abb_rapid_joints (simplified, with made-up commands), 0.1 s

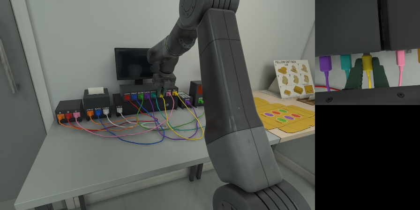R joints -1 41 66 0 53 0, 714 -49 912, 35 1 -94, 3 -100 0, 15. Torso joints 330. Base. Camera -59 242 1195, 87 -31 -39, -32 -95 3
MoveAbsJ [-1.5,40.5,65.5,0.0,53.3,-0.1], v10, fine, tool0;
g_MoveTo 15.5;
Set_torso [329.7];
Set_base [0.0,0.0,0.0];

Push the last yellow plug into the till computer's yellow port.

MoveAbsJ [-1.5,42.2,62.7,-0.2,53.7,0.0], v150, fine, tool0;
g_MoveTo 0.5;
Set_base [-0.2,0.0,0.0];
